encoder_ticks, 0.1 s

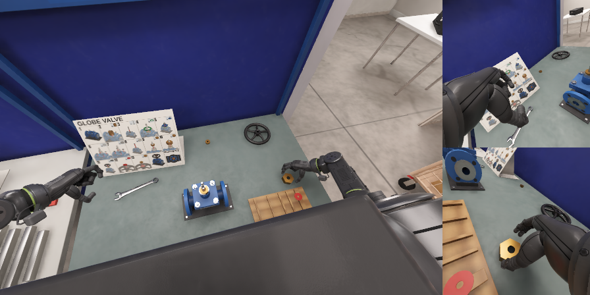R joints -2 37 6 53 88 -71 -75, 336 -412 47, -22 31 -93, 81 58 0, 61, tips 12 2 105, 20 76 106, 5 76 105, -8 34 55, -18 33 50. L joints -57 68 36 127 94 -34 -7, 359 302 321, 0 -40 -92, -93 33 -14, 25, tips 13 -13 90, 13 -66 91, 6 -36 62, -8 -33 56, -18 -33 50. Torso joints 942. Base. Head -13 58. Camera 118 -16 797, 51 -12 -85, -23 -97 0
2027,2466,2116,2654,3048,1244,1191,61,12,2,105,20,76,106,5,76,105,-8,34,55,-18,33,50,1395,2825,2462,3495,3112,1656,1974,25,13,-13,90,13,-66,91,6,-36,62,-8,-33,56,-18,-33,50,942,0,0,2048,1897,2709

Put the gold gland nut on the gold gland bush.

2070,2449,2103,2568,3039,1258,1140,61,13,2,104,20,76,106,5,76,105,-8,33,55,-18,33,50,1395,2825,2462,3495,3112,1656,1973,26,13,-13,90,13,-67,92,6,-36,62,-8,-33,56,-18,-33,49,942,0,0,2048,1898,2708
